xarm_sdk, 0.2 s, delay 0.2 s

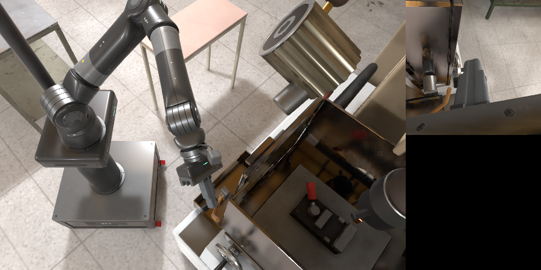R 538 -354 1094, 32 -75 -58, -67 -61 41, 0. Camera 501 -548 1808, 2 48 -88, 100 -1 2
arm.set_servo_cartesian([537.6, -354.3, 1093.9, 144.7, -44.3, -21.5])
arm.set_gripper_position(0)

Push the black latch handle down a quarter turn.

arm.set_servo_cartesian([536.7, -355.1, 1090.2, 144.7, -44.3, -21.5])
arm.set_gripper_position(2)
